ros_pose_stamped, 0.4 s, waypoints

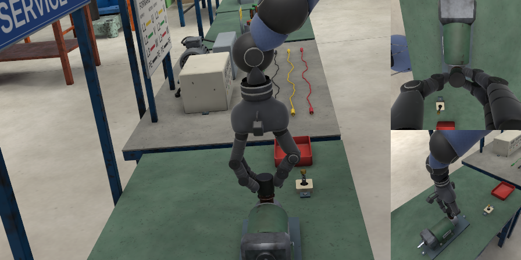R 805 43 150, 0 0 -100, 100 -5 0, 24, tips 0 -24 176, 15 23 178, -15 23 177. Base. Camera 733 1033 667, 18 -91 -37, -98 -14 -14
pose: {position: {x: 0.8048, y: 0.0428, z: 0.1496}, orientation: {x: 0.726, y: 0.688, z: -0.001, w: 0.002}}
gripper: {position: 0.0245}
thumb: {thumb_x: 0.0000, thumb_y: -0.0239, thumb_z: 0.1756}
index: {index_x: 0.0152, index_y: 0.0227, index_z: 0.1783}
middle: {middle_x: -0.0152, middle_y: 0.0235, middle_z: 0.1775}
base: {forward: 0.0000, left: 0.0000, turn_left: 0.000}

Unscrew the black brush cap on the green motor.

pose: {position: {x: 0.8050, y: 0.0426, z: 0.1507}, orientation: {x: 0.733, y: 0.680, z: -0.001, w: 0.001}}
gripper: {position: 0.0243}
thumb: {thumb_x: 0.0000, thumb_y: -0.0251, thumb_z: 0.1758}
index: {index_x: 0.0152, index_y: 0.0237, index_z: 0.1783}
middle: {middle_x: -0.0152, middle_y: 0.0246, middle_z: 0.1775}
base: {forward: 0.0001, left: 0.0000, turn_left: 0.000}
